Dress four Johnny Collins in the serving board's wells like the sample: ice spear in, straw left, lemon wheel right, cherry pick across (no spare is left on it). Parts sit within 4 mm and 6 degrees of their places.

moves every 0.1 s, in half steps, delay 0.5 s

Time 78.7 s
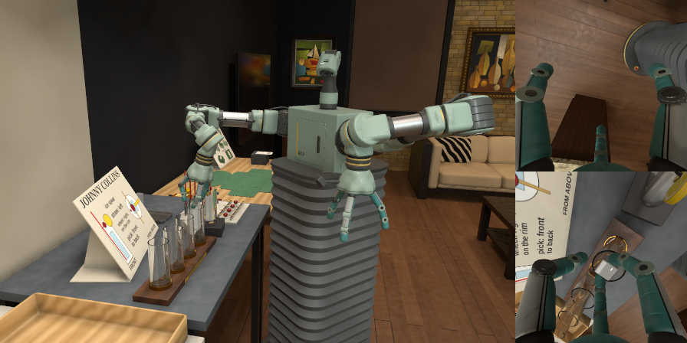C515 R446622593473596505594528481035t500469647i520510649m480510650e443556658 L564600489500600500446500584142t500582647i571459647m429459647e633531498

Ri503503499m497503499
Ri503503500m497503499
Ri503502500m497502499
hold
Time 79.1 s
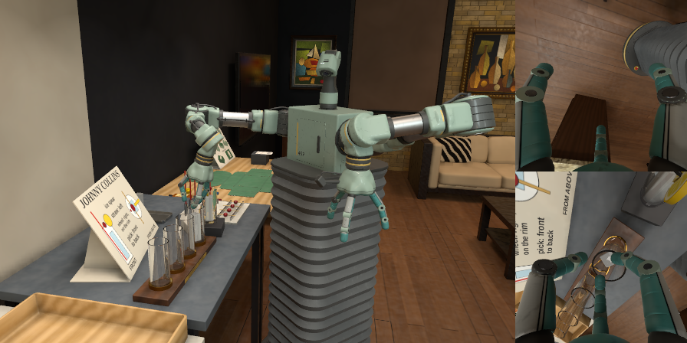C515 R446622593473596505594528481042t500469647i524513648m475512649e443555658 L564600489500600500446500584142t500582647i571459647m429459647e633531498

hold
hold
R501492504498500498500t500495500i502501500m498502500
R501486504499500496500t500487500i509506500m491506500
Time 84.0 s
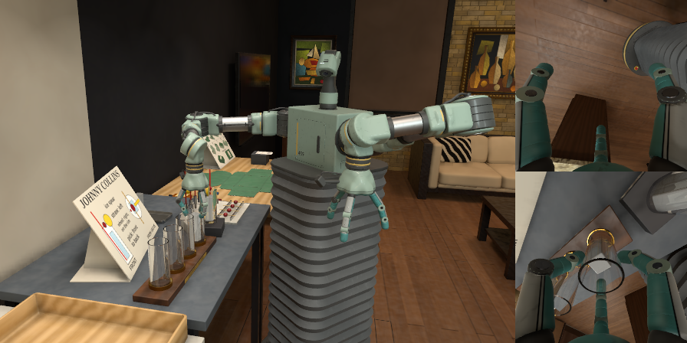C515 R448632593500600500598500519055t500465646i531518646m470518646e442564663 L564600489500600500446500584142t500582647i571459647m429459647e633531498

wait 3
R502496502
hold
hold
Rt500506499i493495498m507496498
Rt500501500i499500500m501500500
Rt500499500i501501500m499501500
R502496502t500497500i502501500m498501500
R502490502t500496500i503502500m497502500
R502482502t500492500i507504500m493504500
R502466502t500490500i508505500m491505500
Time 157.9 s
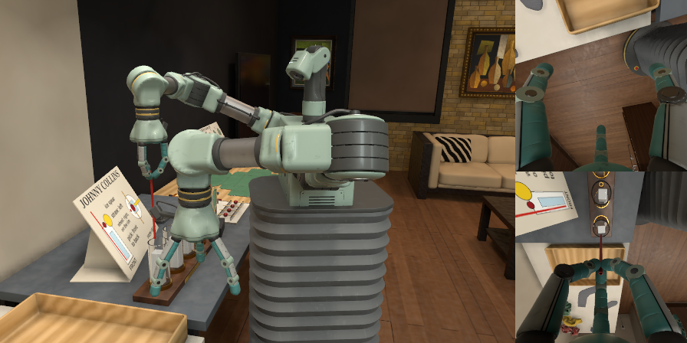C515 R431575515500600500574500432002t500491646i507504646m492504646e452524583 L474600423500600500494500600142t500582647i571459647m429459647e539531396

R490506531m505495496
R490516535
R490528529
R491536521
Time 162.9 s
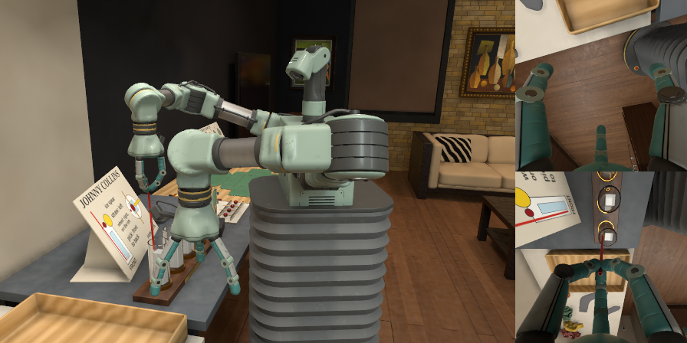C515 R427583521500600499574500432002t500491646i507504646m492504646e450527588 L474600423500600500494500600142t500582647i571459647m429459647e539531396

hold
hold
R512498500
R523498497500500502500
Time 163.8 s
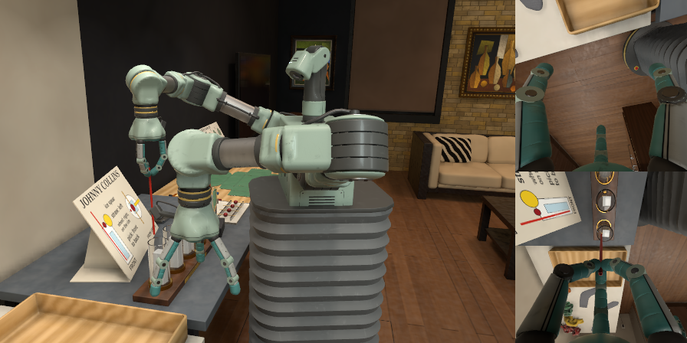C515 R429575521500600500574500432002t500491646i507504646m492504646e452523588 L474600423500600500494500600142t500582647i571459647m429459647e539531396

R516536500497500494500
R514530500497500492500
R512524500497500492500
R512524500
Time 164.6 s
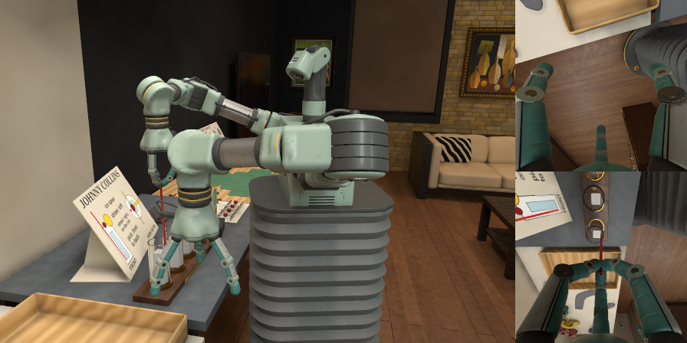C515 R436583519502600498574497432002t500491646i507504646m492504646e449529589 L474600423500600500494500600142t500582647i571459647m429459647e539531396

hold
hold
hold
R504510502500500502500
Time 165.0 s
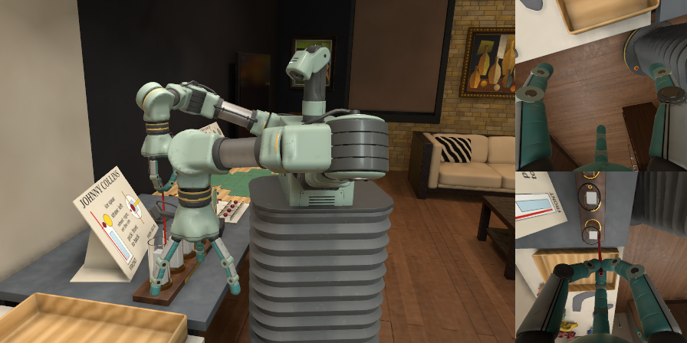C515 R437586518504600497574495433002t500491646i507504646m492504646e448532589 L474600423500600500494500600142t500582647i571459647m429459647e539531396

R504526502
R503548504499500504500
R504562502501500504500
R506562503501500506500
R508550501501500508500
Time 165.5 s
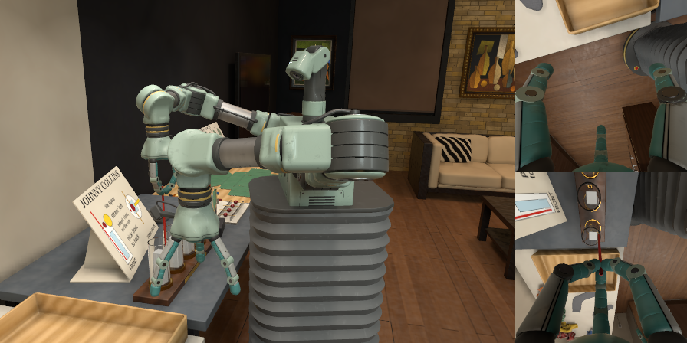C515 R437587518504600497574495433002t500491646i507504646m492504646e448532589 L474600423500600500494500600142t500582647i571459647m429459647e539531396

R510536501501500508500
R510522501503500510500m507497496
R510516501503500510500
R510512499503500510500
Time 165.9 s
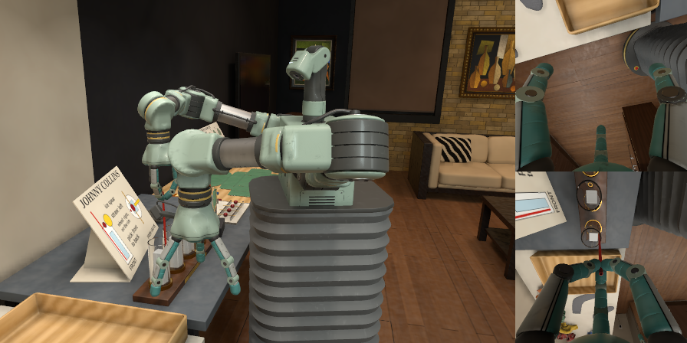C515 R437594518502600498574497432002t500491646i507504646m492504646e447537590 L474600423500600500494500600142t500582647i571459647m429459647e539531396

R510512499503500508500
R508510501501500508500
hold
R504500502500500502500
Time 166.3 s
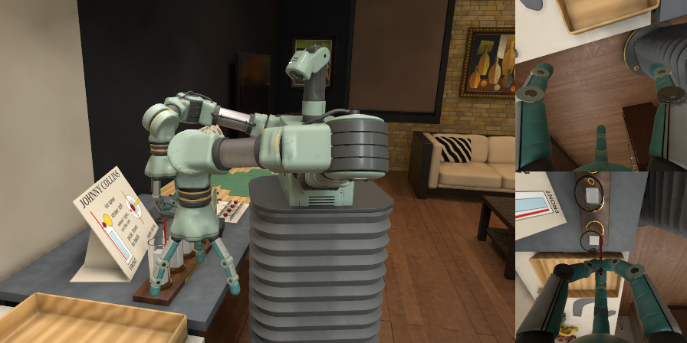C515 R438600518498600499574501432002t500491646i507504646m492505646e446539589 L474600423500600500494500600142t500582647i571459647m429459647e539531396

R497494506499500496500
R491488505497500492500
R489472507497500490500
R491454505497500490500
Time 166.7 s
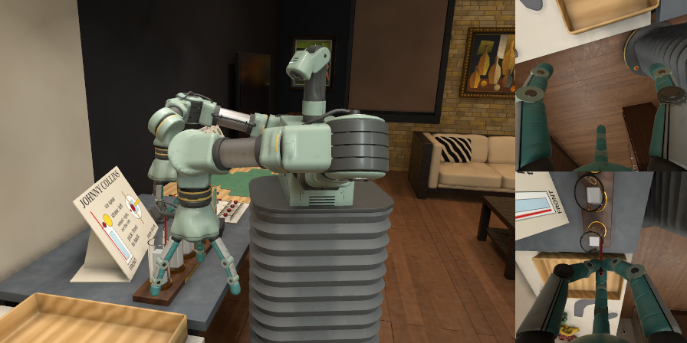C515 R439602518493600500574505433002t500491646i507504646m492505646e446539588 L474600423500600500494500600142t500582647i571459647m429459647e539531396

R495434505
R499418504
R499410504
R501408504
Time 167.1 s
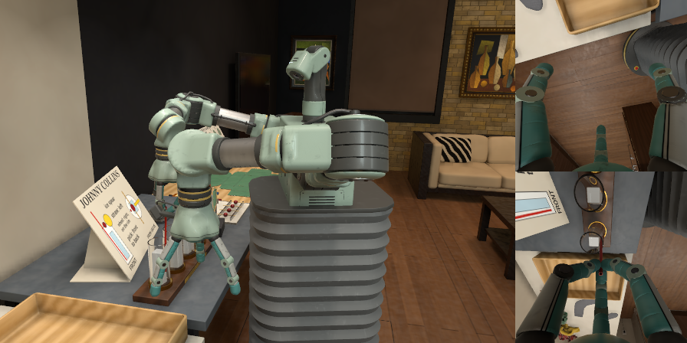C515 R438602518495600499574503433002t500491646i507504646m492505646e446539589 L474600423500600500494500600142t500582647i571459647m429459647e539531396

R498412504
R495418505
R493432505
R495446505
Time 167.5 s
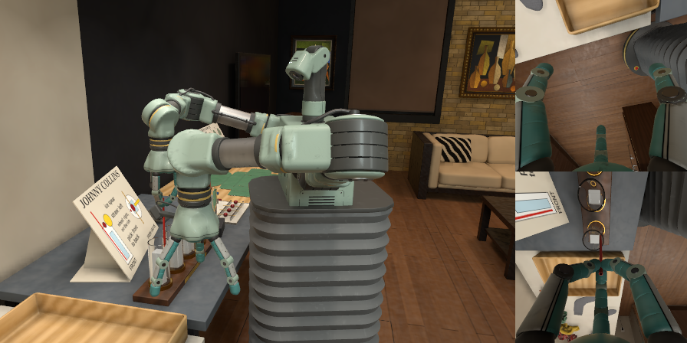C515 R437593518499600499574500432002t500491646i507504646m492505646e448533589 L474600423500600500494500600142t500582647i571459647m429459647e539531396

R498466504
Rt500504498m506496497
R502490502
hold
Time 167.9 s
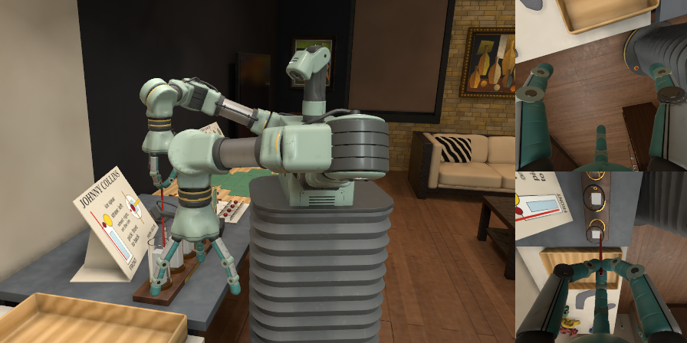C515 R437580519499600499574500432002t500491646i507504646m492505646e451525589 L474600423500600500494500600142t500582647i571459647m429459647e539531396

hold
hold
R494500499
R486502496
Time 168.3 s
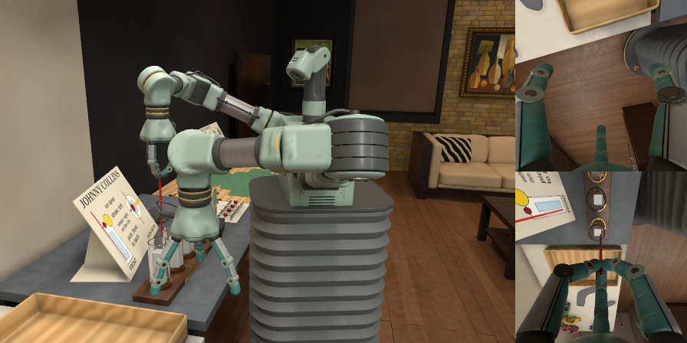C515 R436575519499600499574500433002t500491646i507504646m492505646e452523589 L474600423500600500494500600142t500582647i571459647m429459647e539531396

R477510491
R473518489498500498500
R477530489
R487538492496500499500
R493536493494500501500
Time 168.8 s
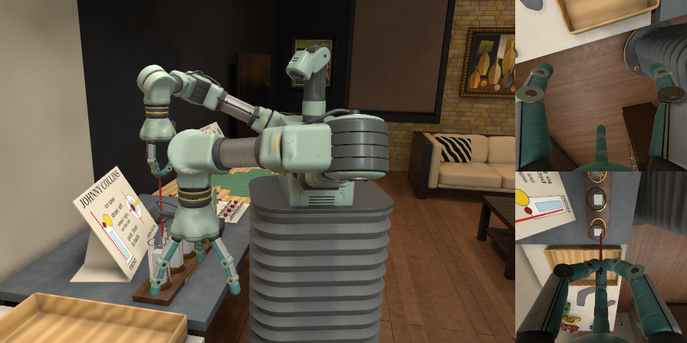C515 R435575519499600499574500432002t500491646i507504646m492505646e452523588 L474600423500600500494500600142t500582647i571459647m429459647e539531396

R499532492492500503500
R499526492492500503500
R501524494
R502522496496500501500
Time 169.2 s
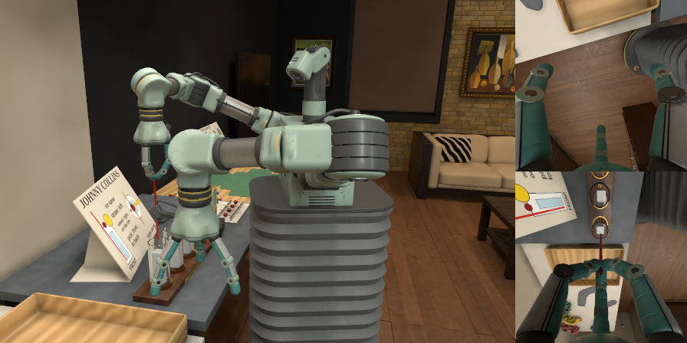C515 R431578517500600498574499432002t500491646i507504646m492505646e451525586 L474600423500600500494500600142t500582647i571459647m429459647e539531396

R502520498
R502518500
R502514502
hold
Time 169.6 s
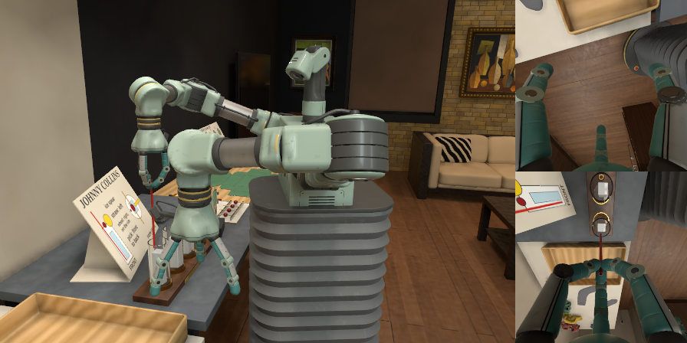C515 R430583515499600495574497433002t500491646i507504646m492505646e449530587 L474600423500600500494500600142t500582647i571459647m429459647e539531396

hold
hold
Ri494498497m506495496
hold
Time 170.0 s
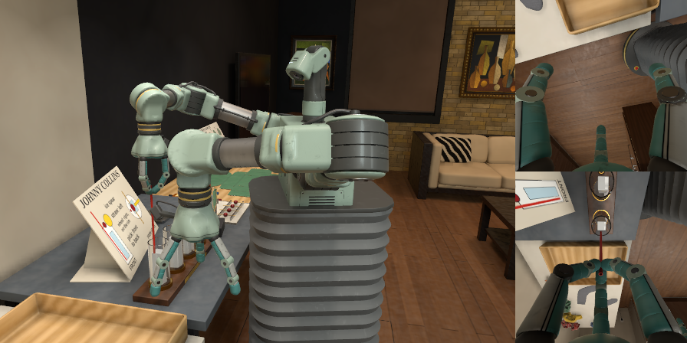C515 R430587514499600493574497433002t500491646i507504646m492505646e448532587 L474600423500600500494500600142t500582647i571459647m429459647e539531396

hold
R504506502
R504518502
R504538502502500498500
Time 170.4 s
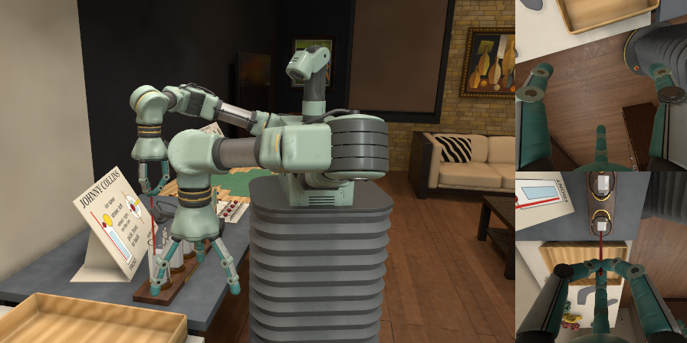C515 R430588514499600493574497433002t500491646i507504646m492505646e448532587 L474600423500600500494500600142t500582647i571459647m429459647e539531396

R504556502504500499500
R504564501506500499500
R504564501506500499500
R504552501506500499500
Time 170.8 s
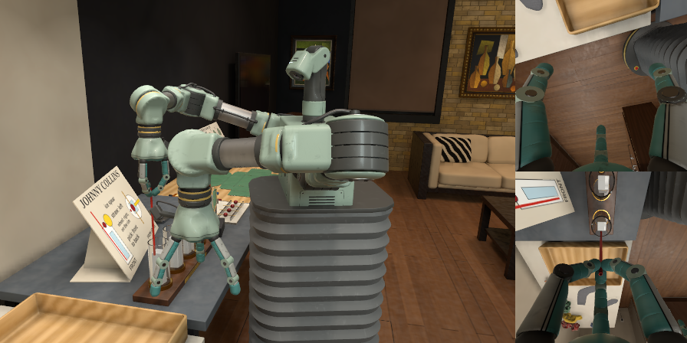C515 R430588514499600493574497433002t500491646i507504646m492504646e448533587 L474600423500600500494500600142t500582647i571459647m429459647e539531396

R504538502
hold
hold
Ri495497497m507496496
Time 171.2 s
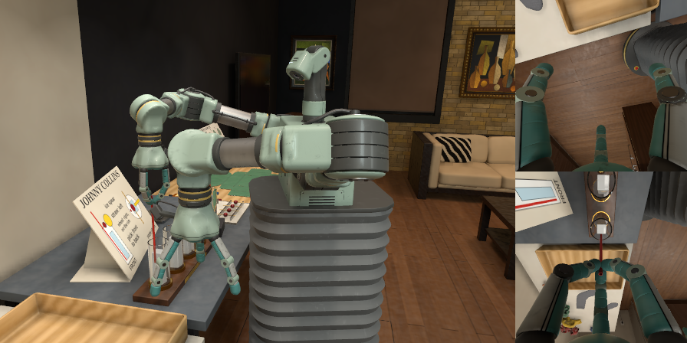C515 R430596514499600495574497433002t500491646i507504646m492504646e446538586 L474600423500600500494500600142t500582647i571459647m429459647e539531396

hold
R502498502
hold
hold
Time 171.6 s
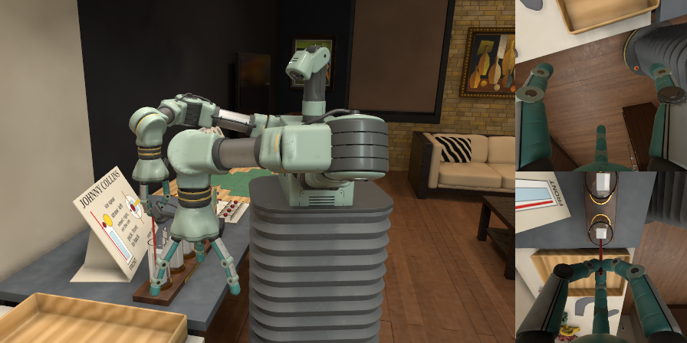C515 R431602514500600498574499433002t500491646i507504646m492504646e446540585 L474600423500600500494500600142t500582647i571459647m429459647e539531396

R502500500504500499500
R502500498506500499500
R501502492510500497500
R500502488514500498500
R501504490
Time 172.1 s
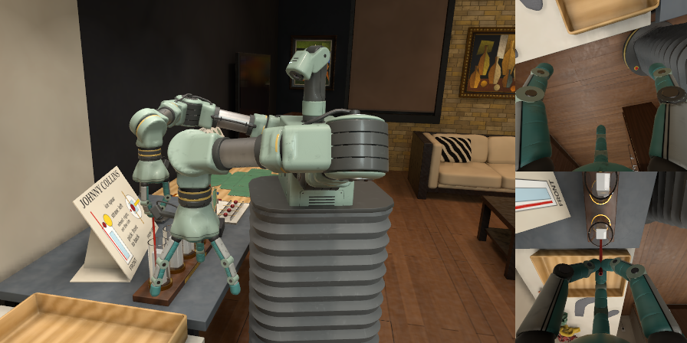C515 R431602514500600498574499433002t500491646i507504646m492504646e446541585 L474600423500600500494500600142t500582647i571459647m429459647e539531396

R501506492510500499500
R502514500
R503522504502500500500
R503530508498500502500
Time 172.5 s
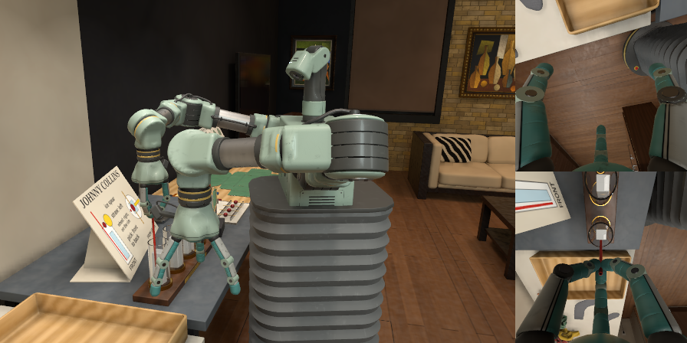C515 R430603513501600502574501432002t500491646i507504646m492504646e446540581 L474600423500600500494500600142t500582647i571459647m429459647e539531396

R503534508496500501500
R503532508
R503528506
R503522504
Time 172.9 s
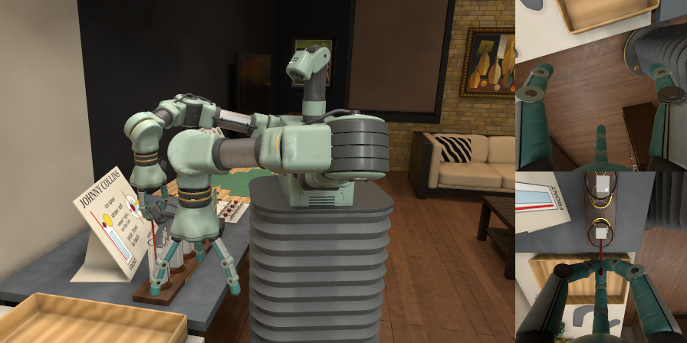C515 R430605512502600507574503433002t500491646i507504646m492504646e447540577 L474600423500600500494500600142t500582647i571459647m429459647e539531396

R503514504
hold
hold
hold
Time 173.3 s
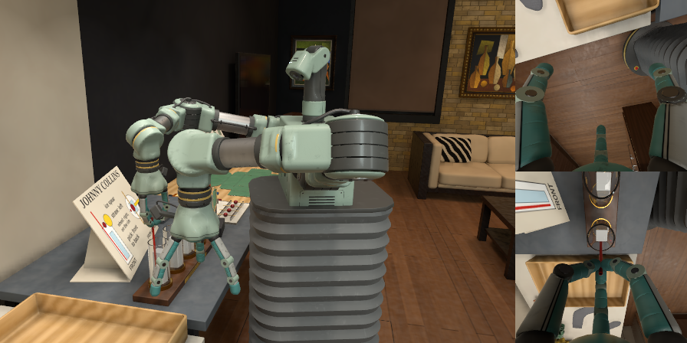C515 R430610513501600505574502433002t500491646i507504646m492504646e446544579 L474600423500600500494500600142t500582647i571459647m429459647e539531396

Rt500502499i498498499m504498498
Rt500500501i499500500m500500501
Rt500498500i501501500m499501500
R502500502t500497500i502502500m497501500
R502492502t500496499i504502500m497502499
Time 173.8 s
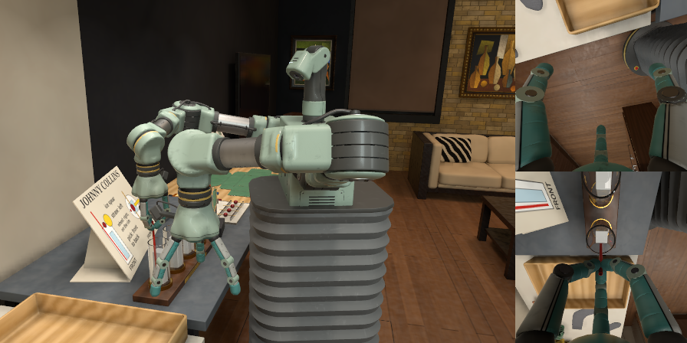C515 R430612513501600505574503433002t500490646i508504646m492504646e445545579 L474600423500600500494500600142t500582647i571459647m429459647e539531396

R502480502t500492500i508505500m492504500e502498500
R503460506t500486500i514508500m487508500
R502442514i512507501
R503432537498502500500m492505501
R502434563498506500500
R502450599498508500500
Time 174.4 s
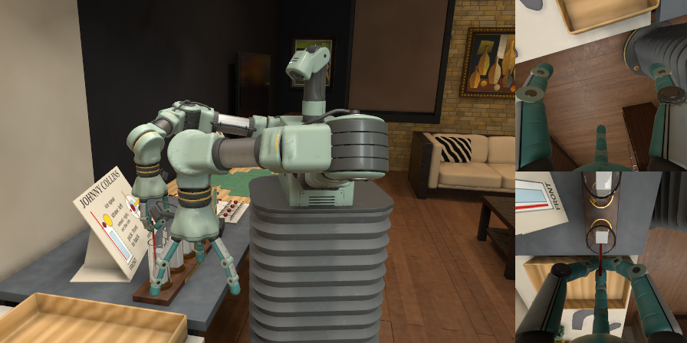C515 R430612513501600505574502433009t500487646i510506646m489506646e445545579 L474600423500600500494500600142t500582647i571459647m429459647e539531396

R500466627500512500500t500499501
R500482645500512500500
R499492653500514500500
R500498655498514500500
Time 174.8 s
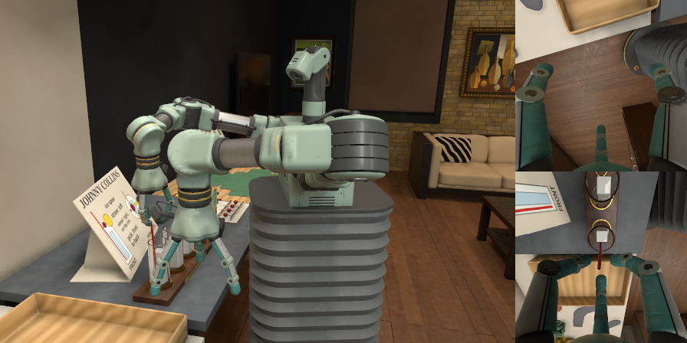C515 R430604516501600504574502432036t500474646i522513647m478513646e446540583 L474600423500600500494500600142t500582647i571459647m429459647e539531396

R500500657498514500500
R500500657500514500500
R500500657500514500500
R500500657500514500500
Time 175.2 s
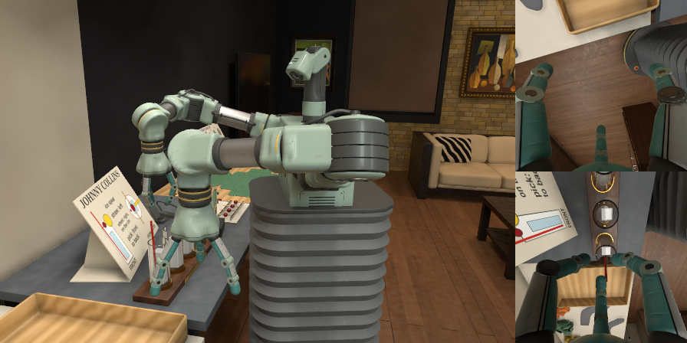C515 R430599533501600504570502428038t500473647i523513647m477513647e447537603 L474600423500600500494500600142t500582647i571459647m429459647e539531396

R500500657500514500500
R500502657500514500500
R502502658500512500500
R500500657500512500500
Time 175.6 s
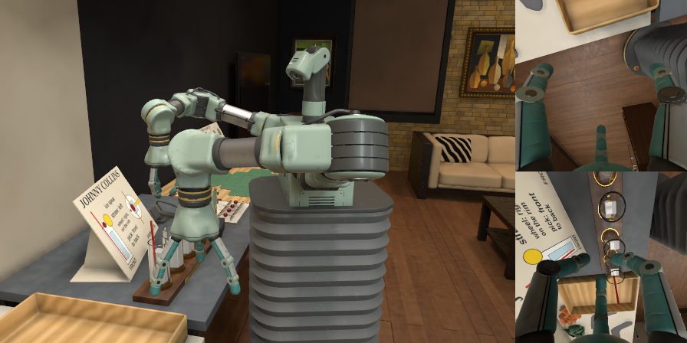C515 R430599556501600503564501423038t500473647i523513647m477513647e453538624 L474600423500600500494500600142t500582647i571459647m429459647e539531396

R500500657500512500500
R500502657500514500500
R500504657500514500500
R500504657500514502500
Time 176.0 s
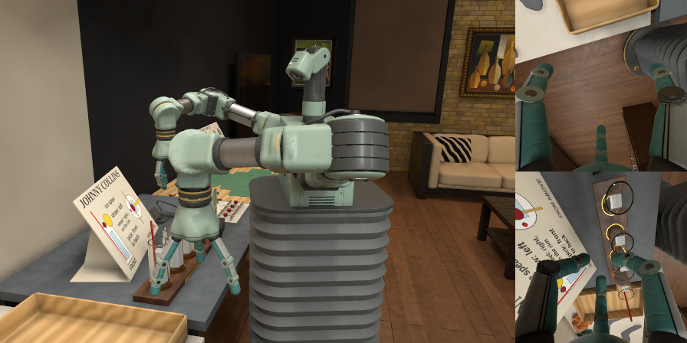C515 R429600580501600502559501419038t500473647i523513647m477513647e463539643 L474600423500600500494500600142t500582647i571459647m429459647e539531396

R500506657500514502500
R500506657500514502500
R500508657500514500500
R500510657500514500500
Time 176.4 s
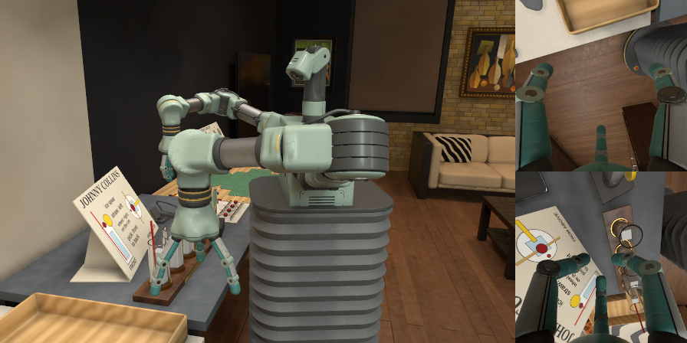C515 R429600603501600502553501415038t500473647i523513647m477513647e476542658 L474600423500600500494500600142t500582647i571459647m429459647e539531396

R500512655500514500500
R500512655500514502500
R502514656500514500500
R500512655500514502500e528508516
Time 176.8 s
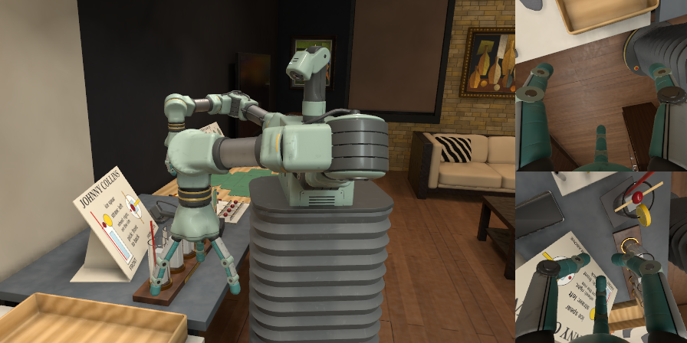C515 R429601626501600501547500412038t500473647i523513647m477513647e488545667 L474600423500600500494500600142t500582647i571459647m429459647e539531396

R501514653500512500500
R501514649500512502500
R500516639502512502500
R502516613502510502500
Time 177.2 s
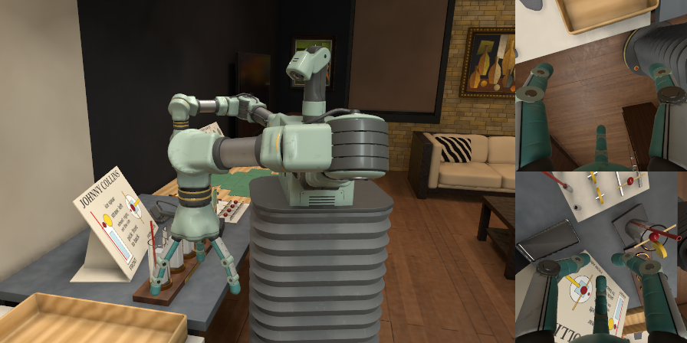C515 R428603649501600500540500409038t500473647i523513647m477513647e496548673 L474600423500600500494500600142t500582647i571459647m429459647e539531396

R503514585502508500500
R504508551
hold
hold
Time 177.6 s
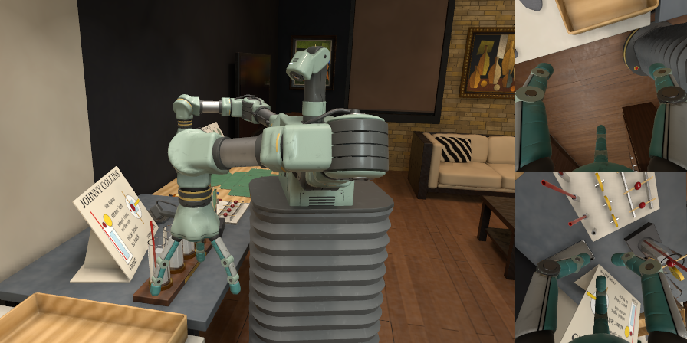C515 R428606672500600499534499406038t500473647i523513647m477513647e499550674 L474600423500600500494500600142t500582647i571459647m429459647e539531396

hold
hold
hold
hold
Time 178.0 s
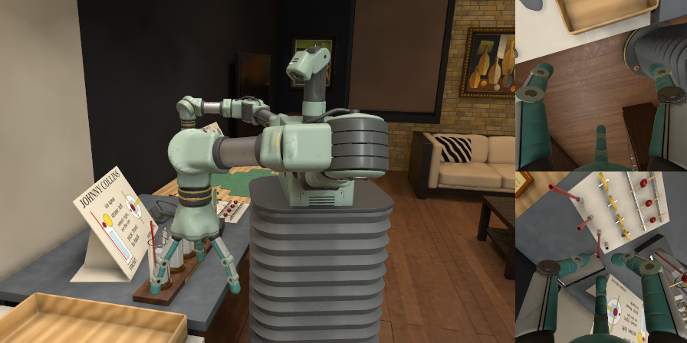C515 R428608685500600499530499405038t500473647i523513647m477513647e498550674 L474600423500600500494500600142t500582647i571459647m429459647e539531396

hold
hold
hold
hold
R502496496
R503496494
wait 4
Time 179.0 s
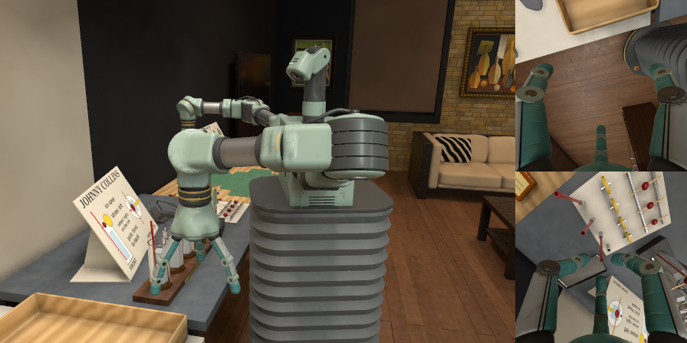C515 R428608686500600500530500405038t500473647i523513647m477513647e498550674 L474600423500600500494500600142t500582647i571459647m429459647e539531396

R502502500t500506500i495497500m505497500
R502508498
R500520498t500506500
R500530498t500506500i495497500m505497500
R502538498t500506500i495497500m505497500
R502540498t500506500i495497500m505497500
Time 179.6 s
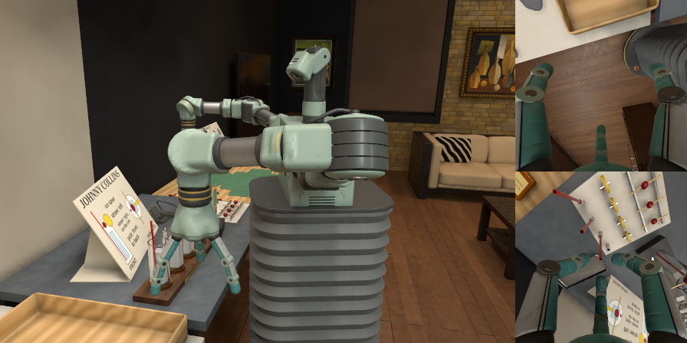C515 R428608685500600500530500405038t500473647i523513647m477513647e498550674 L474600423500600500494500600142t500582647i571459647m429459647e539531396

R502536498t500506500i495497500m505497500
R502526498500500502500t500506500i495497500m505497500
Rt500506500i495497500m505497500
Rt500506500i495497500m505497500
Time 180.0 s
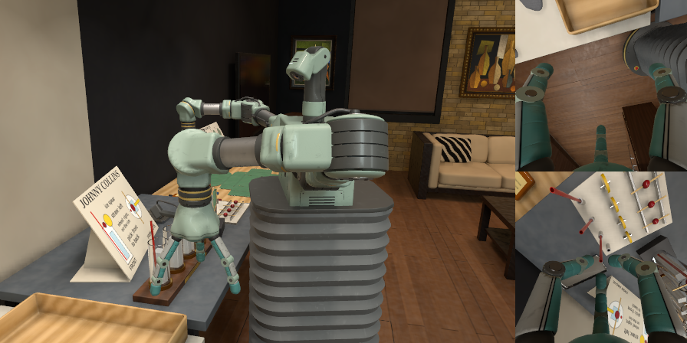C515 R428611685500600500530500405023t500481647i517510647m483510647e498552674 L474600423500600500494500600142t500582647i571459647m429459647e539531396

Rt500506499i495497499m505497499
Rt500505499i494497499m506497499
Rt500504498i495497497m505497497
R502500500t500506496i492495494m508495494
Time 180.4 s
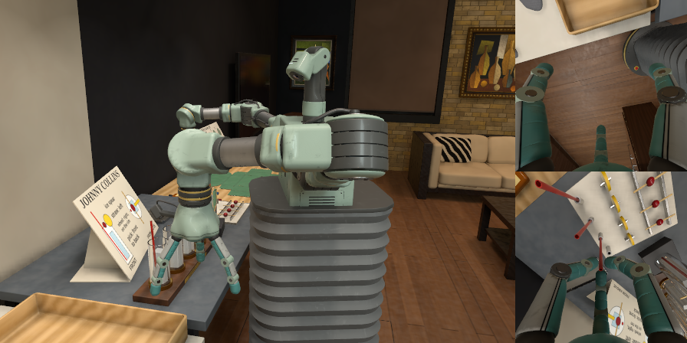C515 R428617685500600500530500405010t500488647i511506647m488507647e498554674 L474600423500600500494500600142t500582647i571459647m429459647e539531396

Ri492495494m508495494
Ri492496495m508496495
Rm507496496
hold
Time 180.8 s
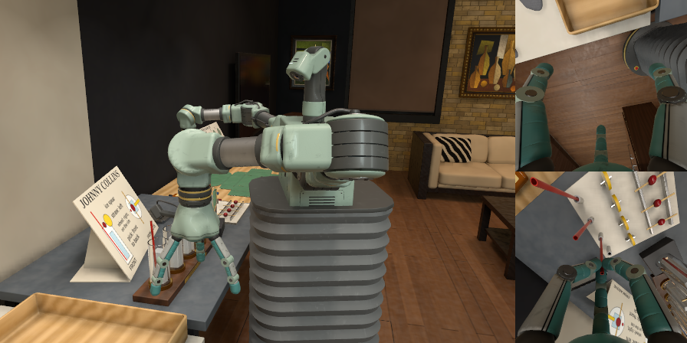C515 R428617685500600500530500405003t500492647i508505648m491505648e498554674 L474600423500600500494500600142t500582647i571459647m429459647e539531396

R502496498
R502488498
R502478498
R502460498
R504444499
